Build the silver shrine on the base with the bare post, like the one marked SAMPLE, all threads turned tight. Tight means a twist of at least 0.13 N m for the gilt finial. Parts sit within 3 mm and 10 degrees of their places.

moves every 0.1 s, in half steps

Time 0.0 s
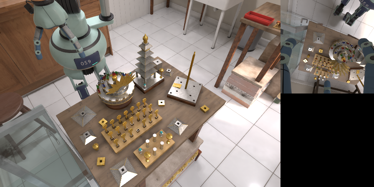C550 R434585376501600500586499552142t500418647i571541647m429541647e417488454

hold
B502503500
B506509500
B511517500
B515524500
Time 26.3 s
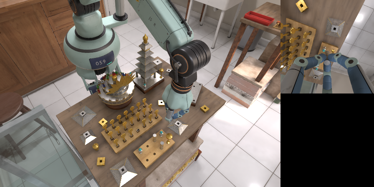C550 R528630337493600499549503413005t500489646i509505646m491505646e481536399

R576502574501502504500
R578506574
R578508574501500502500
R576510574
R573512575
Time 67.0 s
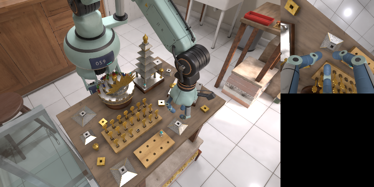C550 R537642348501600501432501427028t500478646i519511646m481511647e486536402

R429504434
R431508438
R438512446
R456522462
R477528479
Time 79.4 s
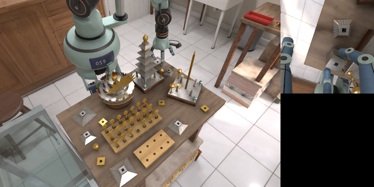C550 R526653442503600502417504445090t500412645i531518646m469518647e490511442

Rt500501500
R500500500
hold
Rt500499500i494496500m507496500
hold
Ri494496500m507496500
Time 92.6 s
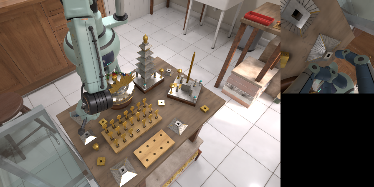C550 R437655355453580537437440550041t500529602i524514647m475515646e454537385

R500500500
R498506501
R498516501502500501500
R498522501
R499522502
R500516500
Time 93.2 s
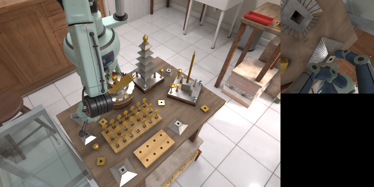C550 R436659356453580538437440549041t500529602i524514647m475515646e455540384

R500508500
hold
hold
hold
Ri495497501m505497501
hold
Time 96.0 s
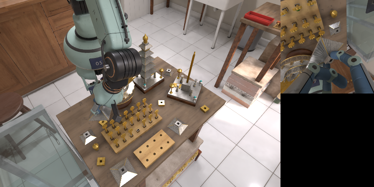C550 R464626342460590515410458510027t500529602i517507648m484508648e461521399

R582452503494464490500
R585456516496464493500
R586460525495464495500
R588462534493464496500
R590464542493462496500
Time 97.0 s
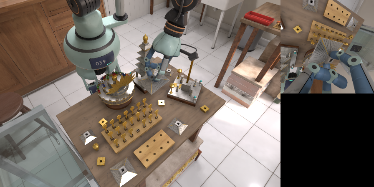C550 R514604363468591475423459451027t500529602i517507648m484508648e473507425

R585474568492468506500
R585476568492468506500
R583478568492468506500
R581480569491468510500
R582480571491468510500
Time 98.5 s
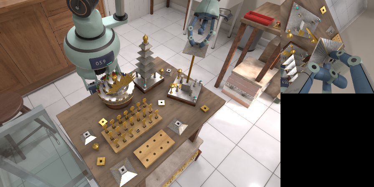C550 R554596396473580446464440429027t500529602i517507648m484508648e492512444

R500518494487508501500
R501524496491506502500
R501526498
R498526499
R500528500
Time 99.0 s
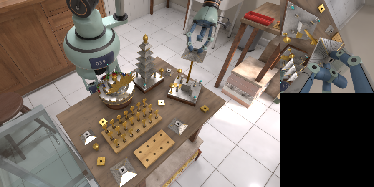C550 R554603395471577443462436433027t500529602i517507648m484508648e496516444

R500536500
R500546500
R500558500
R500562500
R500566500
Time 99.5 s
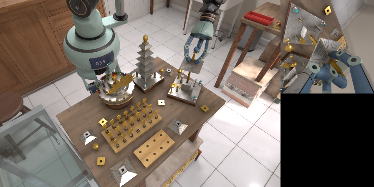C550 R554616395471577443462436433027t500529602i517507648m484508648e501521442

R500566500
R500568500
R500566500
R498564501
R498562501
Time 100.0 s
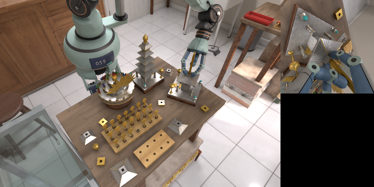C550 R554634395470577443462436433027t500529602i517507648m484508648e507530441

R500548500
R500532500
R500516500
hold
R500502500500500500500
Ri490498496m509498496
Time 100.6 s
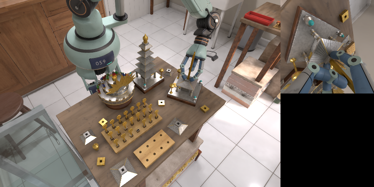C550 R554641395470577443462436434028t500529602i517507648m484508648e510535440

Ri505503499m495503499
hold
Ri505503499m495503499
Ri506504500m494504500
Ri506505500m494504500
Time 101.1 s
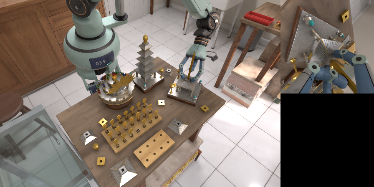C550 R554642395470577443462436433036t500529602i522510647m478512647e510535440

hold
Ri502503500
Rm499501500
hold
hold
R507484512
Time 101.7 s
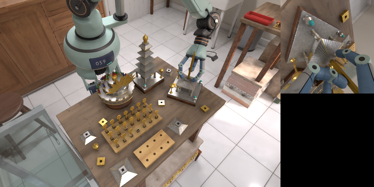C550 R554641395470577443462436433043t500529602i526515647m474515647e510535440

R510466525
R499450535506494502500
R484438537512486503500
R465432532515478504500
R447432527520474503500
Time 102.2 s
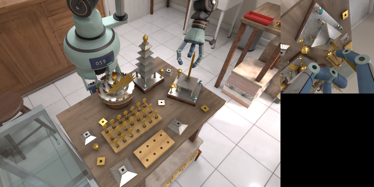C550 R550626404476581447472442424043t500529602i526515647m474515647e502521444

R438436517522472504500
R431438502522470504500
R422442490520470501500
R416446480518470501500
R410450472519470499500
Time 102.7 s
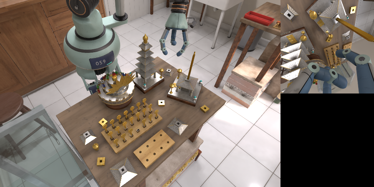C550 R530610403490590458498457410043t500529602i526515647m474515647e475500444

R407456467517470498500
R406464465513470497500
R404470464509470496500
R402478466507470496500
R401484468507470496500
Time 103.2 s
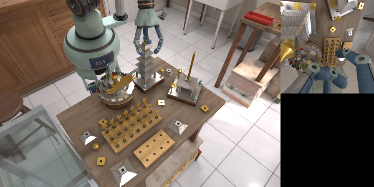C550 R504602394505594467522466408043t500529602i526515647m474515647e446489449

R401492468505470495500
R401498468503470495500
R408504472502472494500
R418508474500474494500
R424514474497476495500
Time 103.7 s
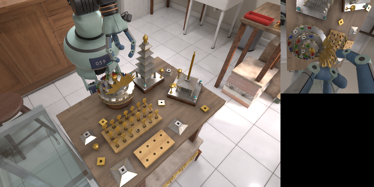C550 R480603386520594472543466416043t500529602i526515647m474515647e435487460

R427520472497474495500
R429524473497474495500
R428530468496474493500
R431538465494474492500
R432546459492472492500
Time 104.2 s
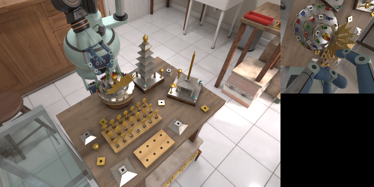C550 R461611377534591475558459430043t500529602i526515647m474515647e439488452

R436556452490468491500
R444568446487468493500
R451576444486468492500
R460582442486470492500
R472584443486472492500
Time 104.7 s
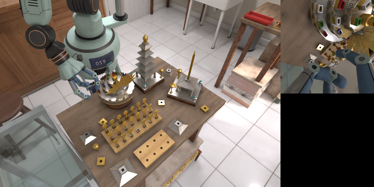C550 R447631361549584476571446454043t500529602i526515647m474515647e432500418

R481586447486474492500
R492580452485478494500
R504572462488484497500
R521560475494492498500
R531550483
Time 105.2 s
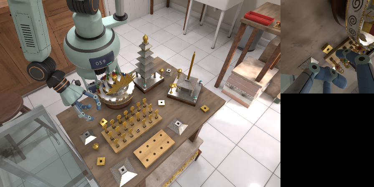C550 R448651351556580477574439470043t500529602i526515647m474515647e425519395

R532542488
R525532492
R511518497
R502504499
hold
hold
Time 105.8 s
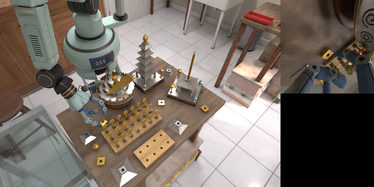C550 R453656349556580477574439470043t500529602i526515647m474515647e427524390

R502514501
R504526499
R502530499
R500524500
R500514500
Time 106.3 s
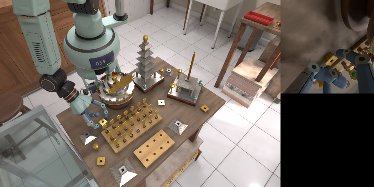C550 R453662349556580477574439470043t500529602i526515647m474515647e427529387

hold
hold
hold
Ri495498501m505498501
hold
Ri495497500m505497500
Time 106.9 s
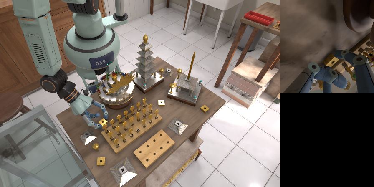C550 R453662349556580477574439470038t500529602i523513648m477513648e427529387

Ri494496499m506496499
Ri493496499m507496499
Ri493497499
Ri492498498m508497498
Ri490498497m510497496
Ri489498496m511497496
Rm511498496
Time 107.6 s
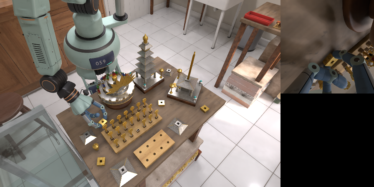C550 R453662349556580477574439470034t500529602i520511648m480511648e427529387

Ri488499496m512499496
hold
R500498500
R501480498
R499456496502502501500
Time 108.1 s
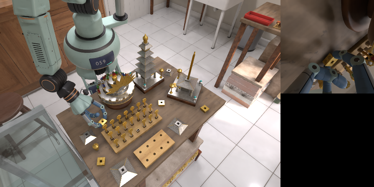C550 R453661349556580477574439470034t500529602i520511648m480511648e427528388

R494428490508512500500
R494412484516520502500
R501406480520524503500
R512406478521530506500
R529410483519532507500
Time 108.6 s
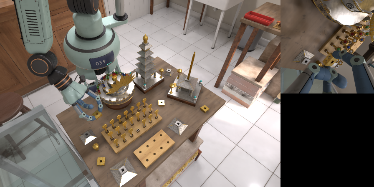C550 R453638345549584478568447449033t500529602i520511648m480511648e432511403

R549416488517534507500
R566426499514536508500
R580432509510536509500
R590438520506534508500
R594446527504534509500
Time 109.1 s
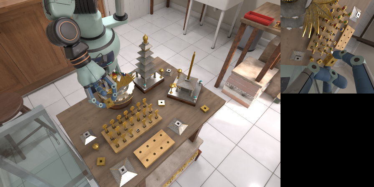C550 R472618346535590475551459424034t500529602i520511648m480511648e443499422

R591458532502532509500
R586466535500528506500
R585470539498528506500
R584474541497526505500
R587476546497528505500
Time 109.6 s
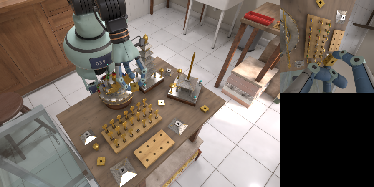C550 R495608356520592467532462413034t500529602i520511648m480511648e450494434

R586478550495528503500
R589480555493528504500
R590482557491528504500
R592482559489528503500
R593484562487528501500
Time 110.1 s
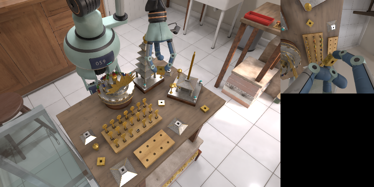C550 R519602371506590456511456411033t500529602i520511648m480511648e459495439

R591486561487528501500
R593486564487528501500
R592488566487526501500
R592490566485526500500
R584496559485522500500
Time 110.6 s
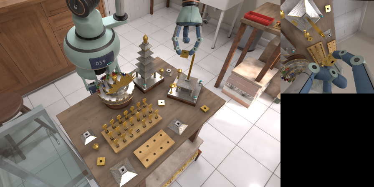C550 R544599389492583446489445417033t500529602i520511648m480511648e477502442

R566504547488518499500
R542508530492512498500
R519506515
hold
hold
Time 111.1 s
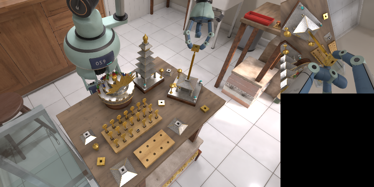C550 R554600396487580441481440422034t500529602i520511648m480511648e487508445

hold
hold
R501508496499504502500
R499518496499506502500
R501526496
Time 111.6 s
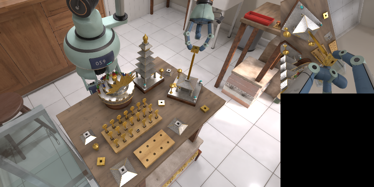C550 R554601396485580442480440423034t500529602i520511648m480511648e488509444

R500528500500502500500
R500526500
R500528500
R500542500
R500556500
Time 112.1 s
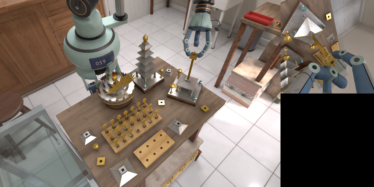C550 R554610396484580442479440423033t500529602i520511648m480511648e492512444

R498564499
R498568499
R498568499
R499566498
R499564498
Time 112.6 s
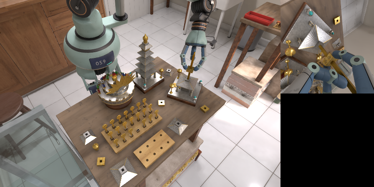C550 R554628396484580442479439423033t500529602i520510648m480511648e500520442

R498562499
R500550500
R498534499
R498516499
hold
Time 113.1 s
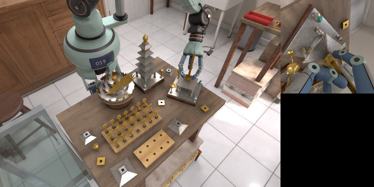C550 R554639395484579441479439423033t500529602i520510648m480511648e504526441

hold
hold
Ri504502500m496502500
Ri505503500m495503500
hold
Ri504502500m496502500
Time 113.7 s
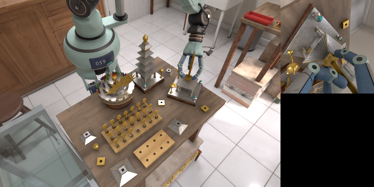C550 R553639395484580442479439423040t500529602i525513648m476513648e504526440

Ri501501500m499501500
Ri499500500
Ri498500499
Ri499500499m501500499
Rm500500499
hold
Ri500501500
hold
R501498502
R505482512
R504466524
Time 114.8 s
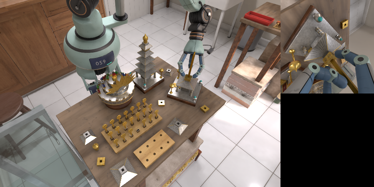C550 R554636397484580442479439423041t500529602i524514647m475514647e504526441

R487462534
R464468536501502502500
R435476528502504501500
R410486513502506501500
R401492484502508501500
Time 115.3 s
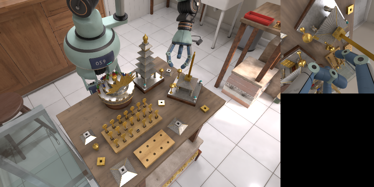C550 R538630404483580443477440423041t500529602i524514647m475514647e495514445

R404498456504508501500
R416500434504510501500
R430500419504512501500
R437502409504514501500
R446502405502514501500
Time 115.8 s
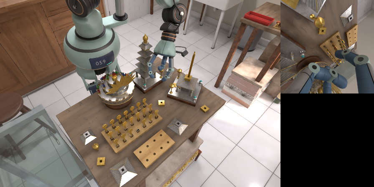C550 R517630383477582448469443424041t500529602i524514647m475514647e484509435

R456502401502514501500
R461504399501514502500
R463506397501516502500
R467506396500516500500
R469508397500518500500
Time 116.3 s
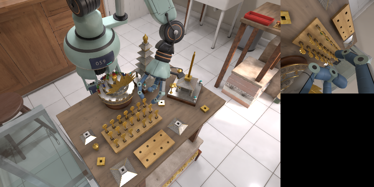C550 R507631355469583454459444428041t500529602i524514647m475514647e481514421

R472510395499518502500
R472512393499518502500
R472516395498520501500
R470522395495520503500
R468528401495520503500
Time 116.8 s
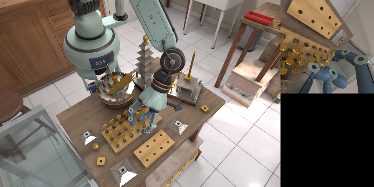C550 R498636326459582460447443438041t500529602i524514647m475514647e481528404

R464534403496522501500
R461540407494522500500
R459550413492522500500
R458554423492520500500
R467552444494514500500
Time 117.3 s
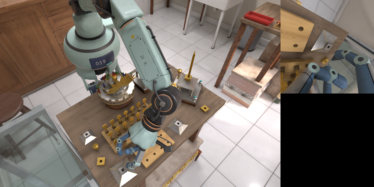C550 R487649303451580466435441452041t500529602i524514647m475514647e479552389

R481548464496508501500
R491528485496504501500
hold
R502500501
hold
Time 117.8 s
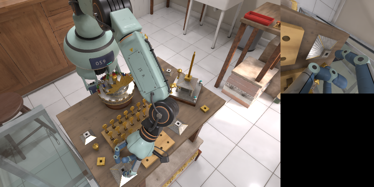C550 R485654300450579466434439455041t500529602i524514647m475514647e478561386

R502502501
R502512501501500498500
R504524501
R502530501
R502526501
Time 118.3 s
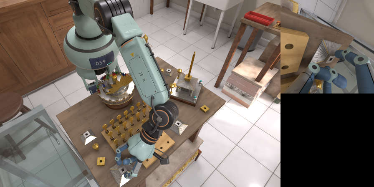C550 R486658300450580466434440455041t500529602i524514647m475514647e479564385

R500514500
R500504500
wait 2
Ri495497501m505497501
hold
Ri495497501m505497501
